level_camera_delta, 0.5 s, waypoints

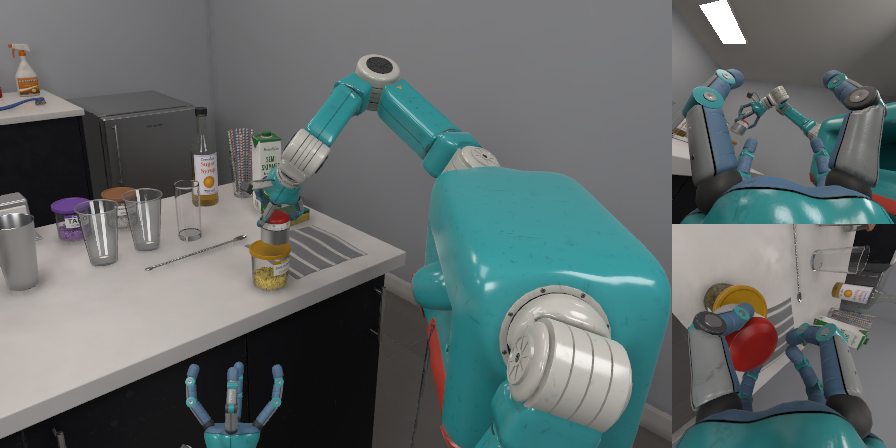R -126 453 1145, -38 72 58, 32 -48 81, 47, tips 0 -49 123, 12 0 116, 0 12 116, -47 0 123. L -130 542 695, -1 -83 56, 8 -56 -82, 105, tips 0 59 123, 60 0 123, 0 -60 123, -59 0 123. Camera 647, 1 39 92, 100 -3 0

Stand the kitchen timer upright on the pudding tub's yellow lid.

R482530530500500497486t501527495i500500500m500500500r536492489 L500499499501500500501t500500500i500500500m500500500r500500500
